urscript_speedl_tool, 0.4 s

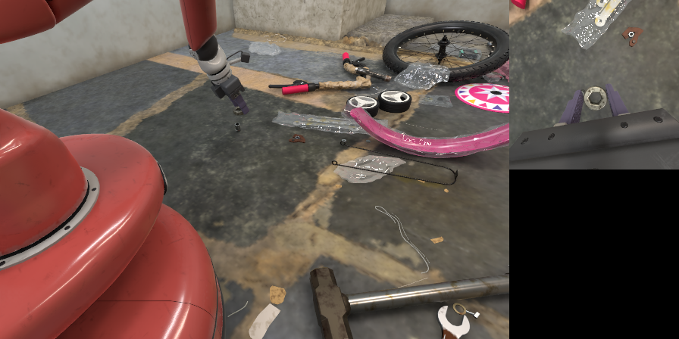R -77 411 819, 33 92 20, 53 0 -85, 42. Camera 523, -5 63 77, 100 8 0

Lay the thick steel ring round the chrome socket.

speedl(in_tool([-0.027, -0.103, 0.113, 0.04, 0.00, -0.08]), a=5)
rq_move(183)
